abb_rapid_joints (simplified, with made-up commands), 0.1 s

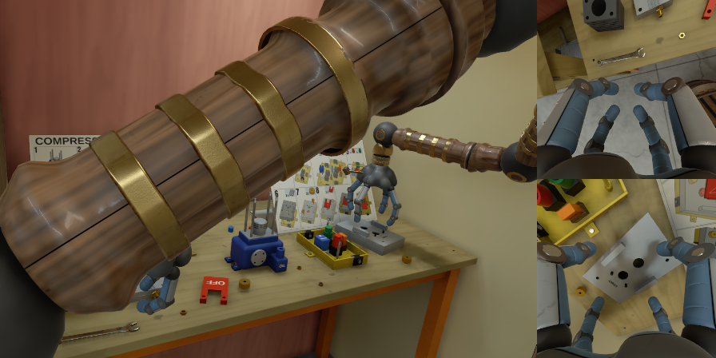R joints 74 51 -81 81 51 -91 91, 636 -572 105, 0 0 -100, 5 -100 0, 135, tips 0 -77 179, 77 0 179, 0 77 179, -77 0 179. L joints 87 63 -119 131 -151 79 -19, 531 346 164, 40 10 -91, 27 -96 2, 43, tips 0 31 178, 31 0 179, 0 -31 179, -31 0 179. Torso joints 618. Camera -85 634 601, 69 -66 -29, -66 -74 11
T_ROB_R: MoveAbsJ [73.9,51.4,-81.4,81.3,50.7,-91.0,91.4], v10, fine, tool0;
T_ROB_R: g_MoveTo 134.9;
T_ROB_R: Set_thumb [0.0,-77.3,179.0];
T_ROB_R: Set_index [77.3,0.2,178.8];
T_ROB_R: Set_middle [-0.3,77.1,179.0];
T_ROB_R: Set_ring [-77.5,-0.2,178.7];
T_ROB_L: MoveAbsJ [86.8,62.6,-119.1,131.5,-151.5,79.3,-19.2], v10, fine, tool0;
T_ROB_L: g_MoveTo 43.0;
T_ROB_L: Set_thumb [0.0,31.2,178.5];
T_ROB_L: Set_index [31.4,0.0,179.0];
T_ROB_L: Set_middle [0.0,-31.4,179.0];
T_ROB_L: Set_ring [-31.5,0.0,178.7];
Set_torso [617.6];

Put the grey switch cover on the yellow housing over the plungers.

T_ROB_R: MoveAbsJ [74.0,51.0,-80.9,79.2,50.2,-90.0,91.2], v150, fine, tool0;
T_ROB_R: g_MoveTo 135.3;
T_ROB_R: Set_thumb [0.0,-77.6,179.0];
T_ROB_R: Set_index [77.7,0.2,178.8];
T_ROB_R: Set_middle [-0.3,77.5,179.0];
T_ROB_R: Set_ring [-77.9,-0.2,178.7];
T_ROB_L: Set_thumb [0.0,31.5,178.6];
T_ROB_L: Set_index [31.7,0.0,179.1];
T_ROB_L: Set_middle [0.0,-31.7,179.1];
T_ROB_L: Set_ring [-31.3,0.0,178.9];
